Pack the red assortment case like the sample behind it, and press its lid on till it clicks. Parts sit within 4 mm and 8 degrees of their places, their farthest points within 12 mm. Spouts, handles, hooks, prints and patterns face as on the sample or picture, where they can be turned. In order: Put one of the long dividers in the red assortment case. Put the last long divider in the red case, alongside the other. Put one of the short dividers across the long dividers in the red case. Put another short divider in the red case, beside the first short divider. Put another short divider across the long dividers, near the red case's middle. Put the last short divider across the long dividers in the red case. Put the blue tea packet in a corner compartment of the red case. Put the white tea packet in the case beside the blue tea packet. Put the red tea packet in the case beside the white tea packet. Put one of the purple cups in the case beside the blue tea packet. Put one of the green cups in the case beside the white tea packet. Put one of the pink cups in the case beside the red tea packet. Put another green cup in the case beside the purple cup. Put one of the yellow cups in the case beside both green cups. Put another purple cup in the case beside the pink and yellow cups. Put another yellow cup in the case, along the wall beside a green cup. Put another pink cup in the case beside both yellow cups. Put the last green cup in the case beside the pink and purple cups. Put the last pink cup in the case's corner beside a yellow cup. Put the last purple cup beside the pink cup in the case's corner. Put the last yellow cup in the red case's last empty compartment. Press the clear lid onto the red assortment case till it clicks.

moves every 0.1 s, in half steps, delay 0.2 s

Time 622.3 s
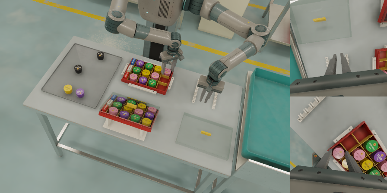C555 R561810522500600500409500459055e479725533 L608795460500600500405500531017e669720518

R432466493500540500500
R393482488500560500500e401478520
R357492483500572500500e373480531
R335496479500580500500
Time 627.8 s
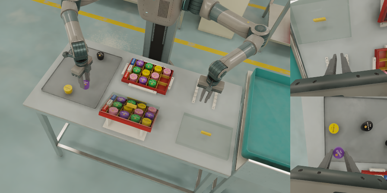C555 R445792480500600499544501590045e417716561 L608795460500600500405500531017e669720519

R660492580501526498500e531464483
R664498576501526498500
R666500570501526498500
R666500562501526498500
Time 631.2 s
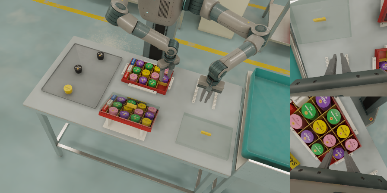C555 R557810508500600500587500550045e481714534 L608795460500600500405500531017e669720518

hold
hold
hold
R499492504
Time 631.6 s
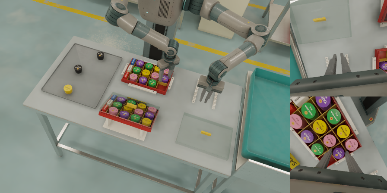C555 R557811507500600500587500550055e481714534 L608795460500600500405500531017e669720518

R499484504
R495470504500502500500
R488456503500506500500
R465456503500516500500
R431466505500528500500
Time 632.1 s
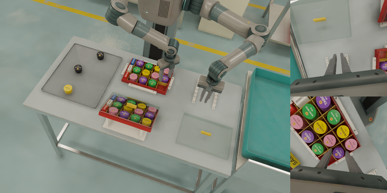C555 R557809508500600500587500550055e480713535 L608795460500600500405500531017e669720518

R391480507500542500500
R356490507500550500500e383472531
R332496505500556500500e367474542
R324498503500558500500
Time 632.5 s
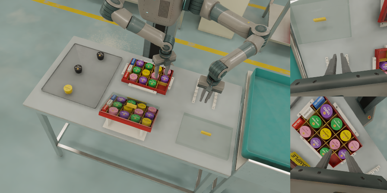C555 R547803508500600500593500537055e471708537 L608795460499600500405499531017e669720518

R320498501500558500500
R321498496502558501500
R320498491502558501500
R323498485502558501500e392500566
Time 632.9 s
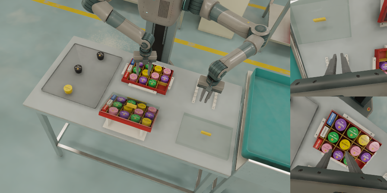C555 R518803508500600499600500505055e448704545 L607795460500600500405500531017e669720518

R325498479500558500500e403504564
R326498470500558500500e415508561
R327500463499558502500
R327500456499558502500
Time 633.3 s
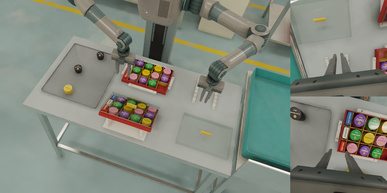C555 R488802505501600500596499471055e427703557 L607795460500600500405500531017e669720518

R328498451500558503500
R330498445502558501500
R332498439500558500500
R336500437499558502500
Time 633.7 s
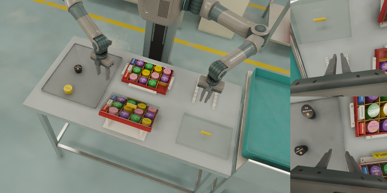C555 R459803498501600500580500440055e416706566 L608795460500600500405500531017e669720518

R346502437499556502500
R363506442499552502500
R388510449499542502500
R416514461498530503500
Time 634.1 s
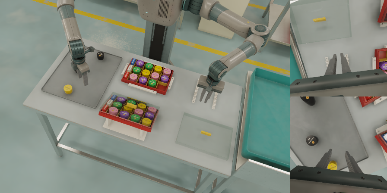C555 R432803487501600501556500417055e412712567 L607795460500600500405500531017e669720519

R444512475498518503500
R468508486
R485504493
hold
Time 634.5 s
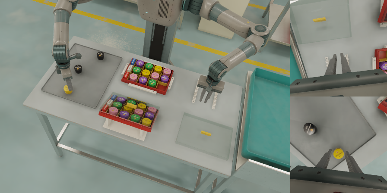C555 R414805479501600500537500407055e415719563 L607795460500600500405500531017e669720519

hold
hold
hold
hold
R500508503
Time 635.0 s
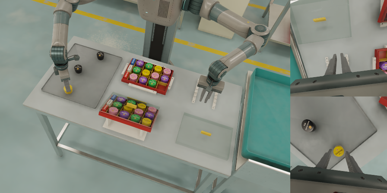C555 R413806479500600500536500407055e415719563 L607795460500600500405500531017e669720519

R502520504
R502526504
R500522503e510512487
R499514504
hold
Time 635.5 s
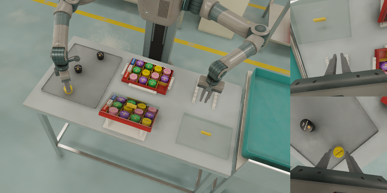C555 R414808479500600500536500407055e415721562 L608795460500600500405500531017e669720519

R500500503
hold
hold
hold
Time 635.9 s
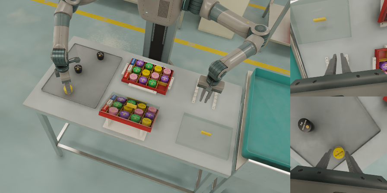C555 R413810479500600500536500407055e415720562 L607795460500600500405500531017e669720519

hold
R500498503500500500497
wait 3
R499498504500500500497
hold
R499498504500500500497
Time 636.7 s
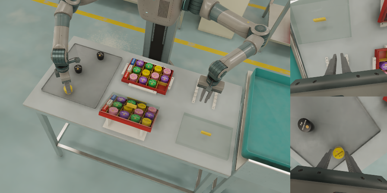C555 R414810479500600500536500407052e415721562 L607795460500600500405500531017e669720519

hold
R499498502500500500497
hold
hold
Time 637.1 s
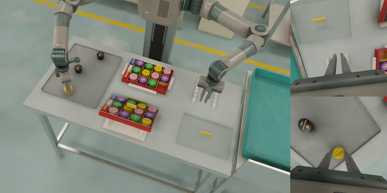C555 R414810479500600500536500407047e415721562 L607795460500600500405500531017e669720519

R500490503
R502478504500498500500
R506454505500494500500
R515432509500484500500
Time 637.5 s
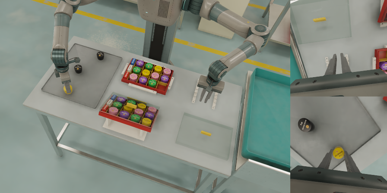C555 R413810479500600500536500407046e416721562 L607795460500600500405500531017e669720519

R541420519500464500500
R571424529500440500500
R604444539500420500500
R626466546500408500500
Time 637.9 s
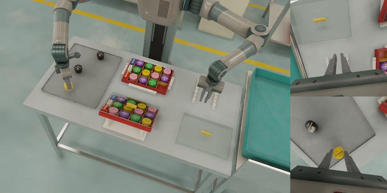C555 R416801480500600500544500410046e415715564 L607795460500600500405500531017e669720519

R641484550501402498500
R646492549501400498500
R649496546501400498500e522484484
R648496543501400498500
